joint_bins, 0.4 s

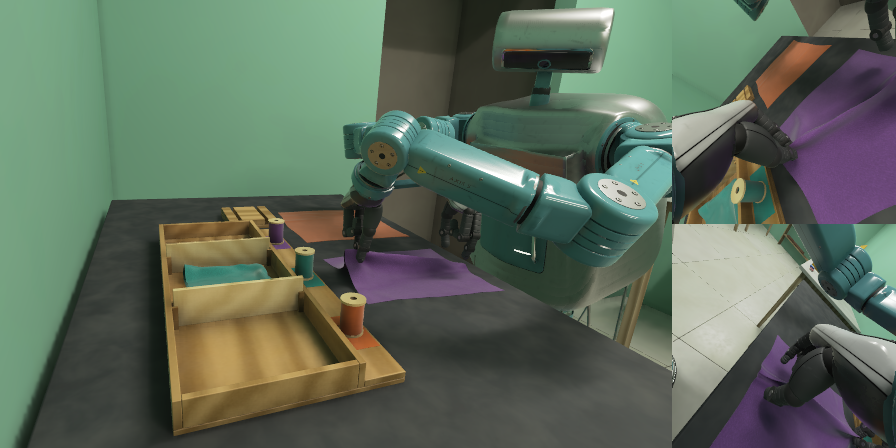R joints 99 13 -82 113 78 -62 12, 397 100 845, 0 0 -100, 3 100 0, 29, tips 15 17 125, 15 77 126, 7 43 74. L joints 90 27 -59 76 96 -83 -48, 598 96 847, 0 0 -100, 3 100 0, 0, tips 16 -40 125, 19 -53 126, 6 -45 63. Torso joints 143. Base. Camera 906 694 1087, -39 -88 -28, -92 38 7

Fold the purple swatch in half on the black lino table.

127 129 122 123 127 135 123 77 128 128 128 128 128 128 128 128 128 128 128 128 128 128 128 128 0 128 128 128 128 128 128 128 128 128 128 128 128 128
